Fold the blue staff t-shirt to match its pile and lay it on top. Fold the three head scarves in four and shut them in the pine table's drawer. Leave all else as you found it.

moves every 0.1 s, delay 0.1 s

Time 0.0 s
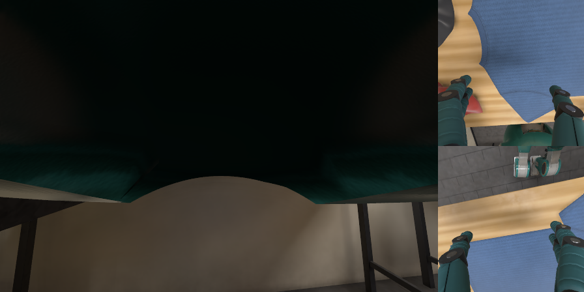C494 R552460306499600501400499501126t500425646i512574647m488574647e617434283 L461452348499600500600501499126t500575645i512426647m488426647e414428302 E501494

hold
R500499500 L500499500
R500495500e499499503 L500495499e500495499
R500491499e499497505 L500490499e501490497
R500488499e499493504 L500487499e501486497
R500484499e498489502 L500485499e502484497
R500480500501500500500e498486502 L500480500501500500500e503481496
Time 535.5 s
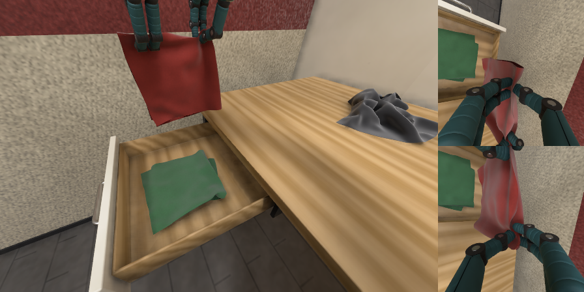C541 R491507356464581547455441567000t500499643i512511647m488514644e570478284 L463507338469581550455441567000t500511645i512495646m488494646e413442288 E505540

R472502508505505502500 L467502512505504503500
R473504508505505503500 L467504513504504504500
R475505511505505503500 L469504516505504504500
R476506515505505503500 L471506518505504504500
R479508519506505503500 L475507522506504504500
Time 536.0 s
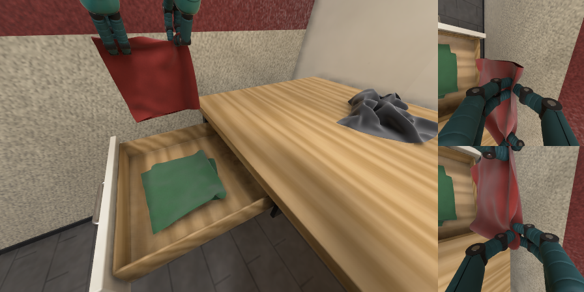C541 R475508361465574557464433565000t500499643i512511648m488514644e556479284 L447509346469574559464433565000t500511645i512495646m488494646e400445282 E505540

R483510522507504504500 L479509525507503504500
R487515522507502504500 L483516524507501504500
R490521522506501503500 L486520523507500503500
R491525523506500503500 L488524522506500503500
R492524522506500503500 L489524520506500503500
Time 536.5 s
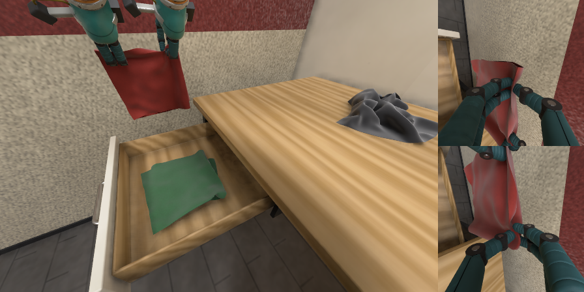C541 R466516373463565566472424559000t500499643i512511648m488514644e542481282 L437517359467565568472424559000t500511645i512495646m488494646e397450282 E505540

R495519516504500502500 L492519515505500502500
R498513511503501501500 L495512510
R501506506 L498506505
hold
R502501501
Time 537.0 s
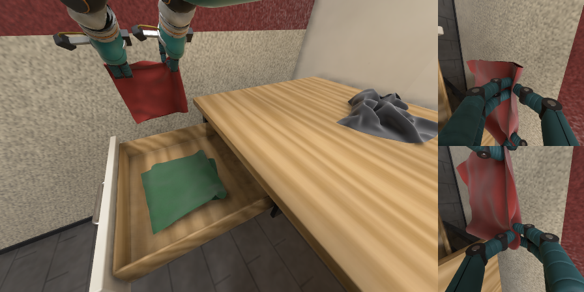C541 R463524379462560570474420554000t500499643i512511648m488514644e531482278 L435524365466561571474421555000t500511645i512495646m488494646e399457284 E505540

L499500501501499500500
hold
hold
L499500500
hold
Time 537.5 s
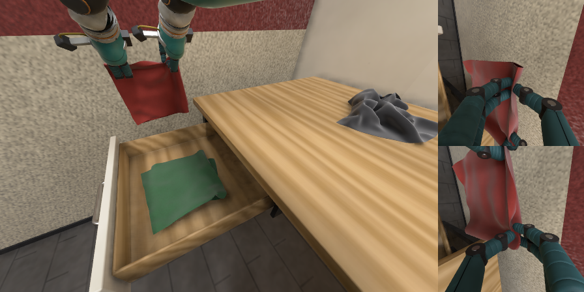C541 R463524379462560570474420554000t500499643i512511647m488514644e530482278 L435524365465561572474420555000t500511645i512495646m488494646e399457284 E505540

hold
hold
hold
hold
hold
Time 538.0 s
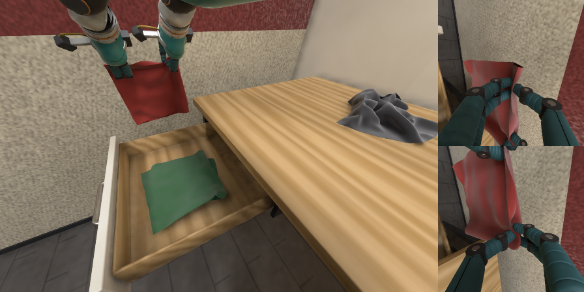C541 R463524379462560570474420554000t500499643i512511647m488514644e530482278 L435524365465561572474420555000t500511645i512495646m488494646e399457284 E505540

hold
hold
hold
hold
hold
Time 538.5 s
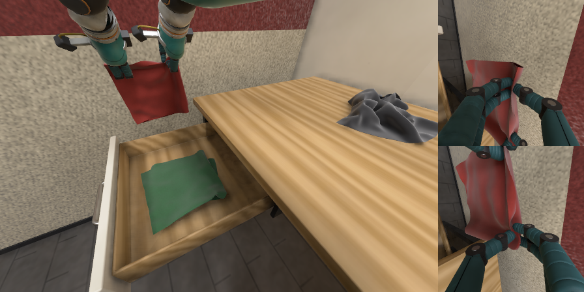C541 R463524379462560570474420554000t500499643i512511648m488514644e530482278 L435524365465561572474420555000t500511645i512495646m488494646e399457284 E505540

hold
hold
hold
hold
hold
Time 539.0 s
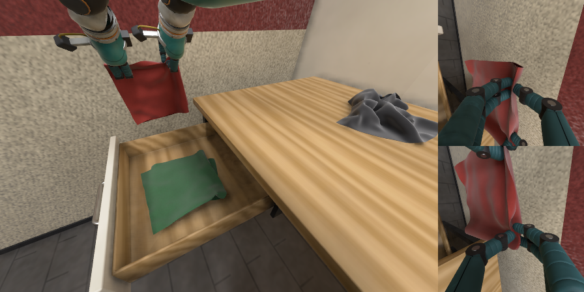C541 R463524379462560570474420554000t500499643i512511647m488514644e530482278 L435524365465561572474420555000t500511645i512495646m488494646e399457284 E505540

hold
R502504501 L499503500
R503509500 L499508500
R504515499 L499514499
R505519498 L500519497
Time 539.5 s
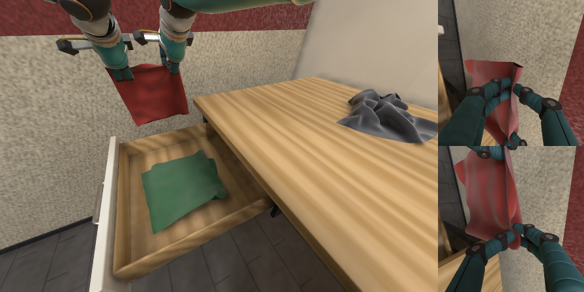C541 R463526379462560570474420554000t500499643i512511648m488514644e530482278 L435526364465561572474420555000t500511645i512495646m488494646e400458284 E505540

R506522495 L501520495e504509503
R507522494 L501520493e504509503
R509520492500500499500 L502519491e503509502
R510518490499500498500 L503518488499499500500
R512516487497500498500 L505514486498499499500
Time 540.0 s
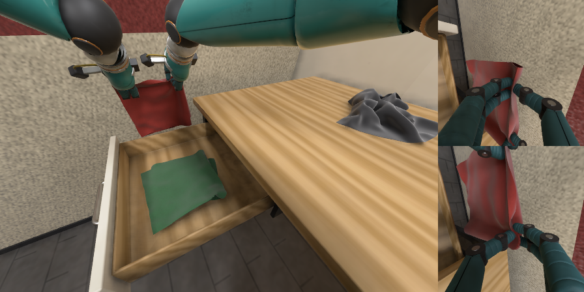C541 R465536375462560570473420554000t500499643i512511648m488514644e535490277 L436537361466561572473421555000t500511645i512495646m488494646e401463285 E505540

R513513485496500498500e524510502 L506512484497499498500
R513511483496501498500 L506510483497499498500
R513510482496501498500 L507508482497499499500
R513510482496500498500 L507508481497499499500
R514509483496500497500 L508508482497500498500
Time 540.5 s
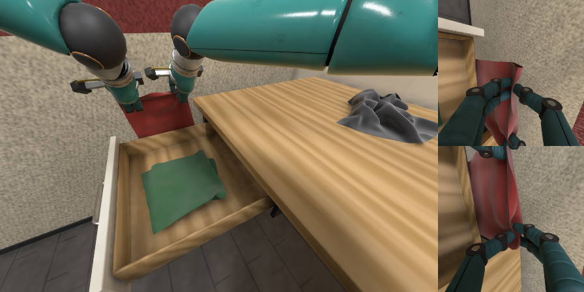C541 R470542366463566566471424559000t500499643i512511648m488514644e546497278 L441543351467566568471425559000t500511645i512495646m488494646e402466286 E505540

R513509483496500497500 L507509482496500498500
R513510483496500498500 L507509482496499499500
R513511483496500498500 L507510482497499499500
R513511483496501497500 L507510483497499498500
R512511484496501497500 L507510483496499498500
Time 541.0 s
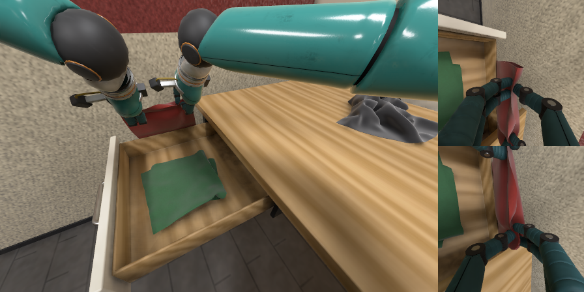C541 R475547356465571561469430564000t500499643i512511648m488514644e555502276 L446548341470571564469429564000t500511645i512495646m488494646e402468286 E505540

R512511484496500498500 L507510483496499498500
R513511483496500498500 L507511483496499498500
R513511483495500497500e513503498 L507511483496499499500
R512511484495500497500e512502498 L507510483496499499500
R512512484496501497500e512505497 L507511482496499498500
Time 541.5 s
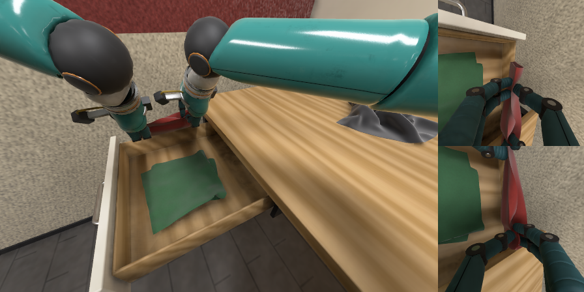C541 R480553346468576556466436569000t500499643i512511648m488514644e562505275 L451553332472576558467436569000t500511645i512495646m488494646e403471286 E505540

R512513483496501497500e512506496 L507512483496499498500
R512512483496500498500 L506512483496500498500
R512511484496500498500 L507510483497500498500
R512513484495500497500 L507512483497499498500
R512513484496500497500 L507513483496499499500
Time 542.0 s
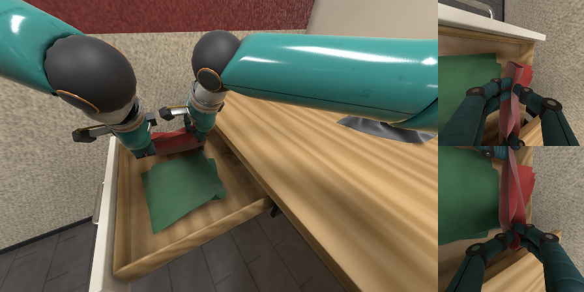C541 R484559337471581551464442573000t500499643i512511648m488514644e567508272 L455559323475581553465442573000t500511645i512495646m488494646e404474287 E505540

R512513484496500497500 L506512484496499499500
R512513484496501498500 L507512484497499498500
R511513484496501498500 L507513484497499498500
R511514484496500497500 L506514484496499499500
R511514485497500497500 L506514484497500499500
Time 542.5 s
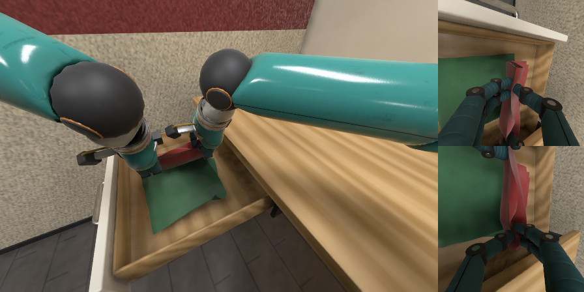C541 R489565328474585545463448577000t500499643i512511648m488514644e572511269 L460565314477585547462448577000t500511645i512495646m488494646e407480287 E505540

R511515485497500498500 L506514484497500499500
R511515484496500498500 L506515484497499498500
R512514485496500498500 L507514485497499498500e506509500
R511514485496500498500m500495498 L506514485497499499500
R509511489497500498500 L504511489497499499500
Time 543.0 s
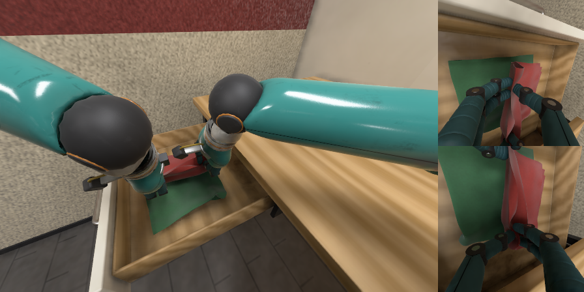C541 R493573319476588540461453579000t500499643i512511648m488514644e575515266 L464573305480589542461454580000t500511645i512495646m488494646e410485287 E505540

R507508493 L502508493
R505505497 L500504497
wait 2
R503500500
L498501499
R504502499499501499500 L499503498499500500500
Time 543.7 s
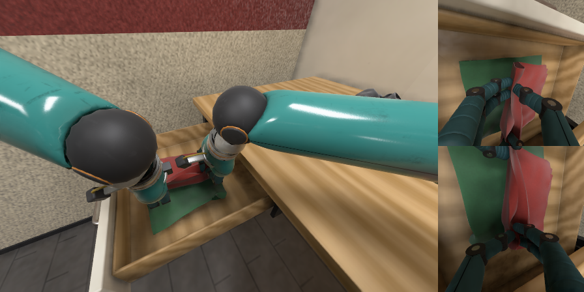C541 R494575317477589538461455580000t500499643i512511648m488514644e577517264 L465576302481590540461456581000t500511645i512495646m488494646e411488286 E505540

R504505497498501498500 L499505496
R505507493498500498500 L500507493498499500500
R506509491498500498500 L501509490498499499500
R507510490497500498500 L502510489498499499500
R507511489496500498500 L502511489497499499500
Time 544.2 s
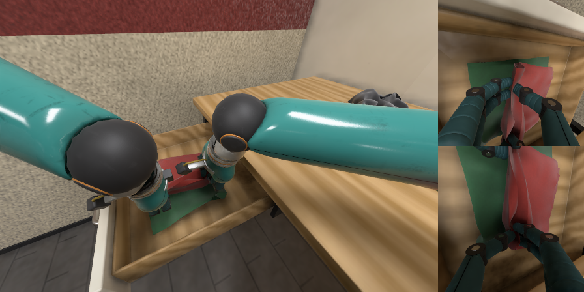C541 R495578313479591536460459582000t500499643i512511648m488514644e577518263 L466579299482591537460459582000t500511645i512495646m488494646e411490286 E505540

R507510489497501497500 L502511489497500499500
R507510489497501497500e503500499 L502510489497500499500
R507509489497500498500e504500499 L502509488497499499500
R507508490497500498500 L502508489497499499500
R506508491 L502507491
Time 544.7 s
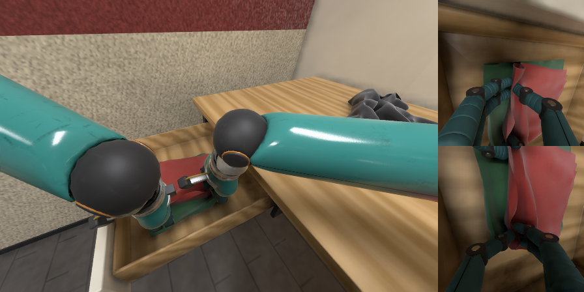C541 R497583307481593531459464584000t500499643i512511648m488514644e578519262 L468584293484593532459464584000t500511645i512495646m488494646e412494285 E505540

R505505494498500499500 L501505494
R505503497 L500503497499499500500
hold
L498501500500500500500
hold
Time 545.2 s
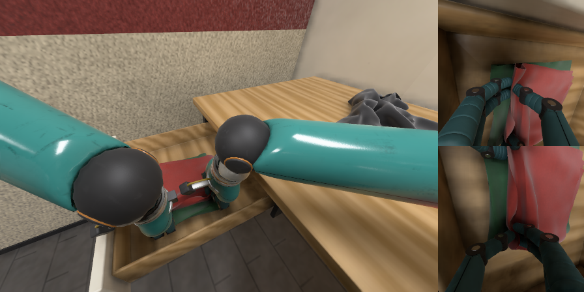C541 R498585305482594529459466585000t500499643i512511648m488514644e578520261 L469585291485594531459466584000t500511645i512495646m488494646e413496284 E505540

hold
R500500500500500500500 L500500500500500500500
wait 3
R500500500500500500500 L500500500
hold
hold
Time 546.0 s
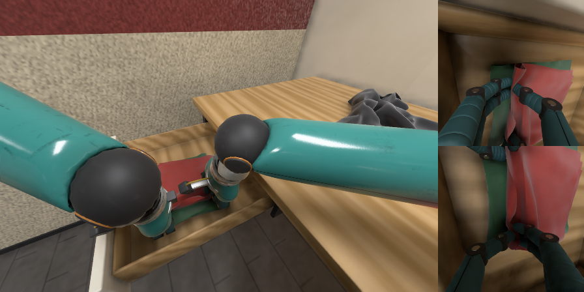C541 R498584305481594529460465585000t500499643i512511648m488514644e578520261 L469585291485594531459466585000t500511645i512495646m488494646e413495284 E505540

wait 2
Rt500510495i500484493m500496499 Lt500485492i500511494m500512494
Rt500496499i500495496m500501500 Lt500497497i500499498m500500498
Rt500483502i500507498m500506502 Lt500509500i500487500m500488500
Rt500479502i500511499m500508502 Lt500512501i500484501m500485501
Rt500480503i500514501 Lt500513502i500485501m500485501
Rt500491501i500508501 Lt500507501i500492501m500492501
Li500497500m500497500
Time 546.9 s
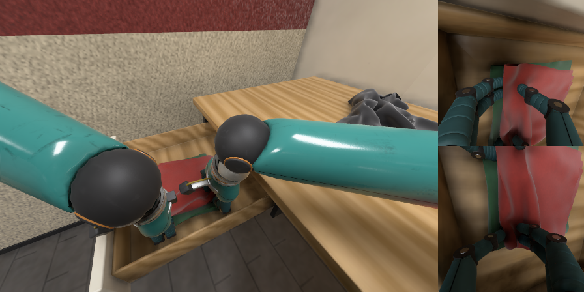C541 R498584305481594529460466585023t500480645i512519646m488521646e578520261 L469585291485594531459466585023t500521645i512481647m488481647e413495284 E505540

Ri500500501
Ri500499500
Ri500499500
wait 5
R504501497497500498500t500500501 L500500498497500499500
R508502495494500495500 L501499496494499497500
R508498494492500494500 L502495495492499496500
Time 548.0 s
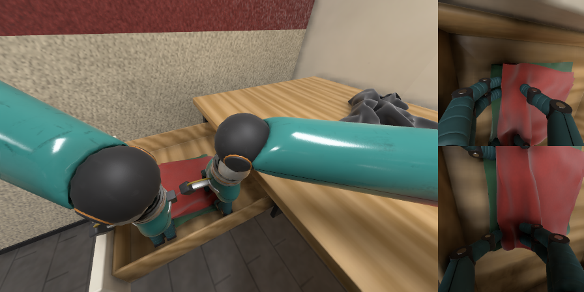C541 R499585304484595526459469586028t500477646i512522647m488522646e578520261 L469585290486595528459469586029t500524646i512478647m488478647e412495284 E505540

R505493494490499494500 L503491494490499495500
R503488494492499496500t500497500 L502485496493500496500
R502482495496500498500 L501482497496500498500
R502480497498500499500t500496500 L501481498
R501480500t500499500 L500481500
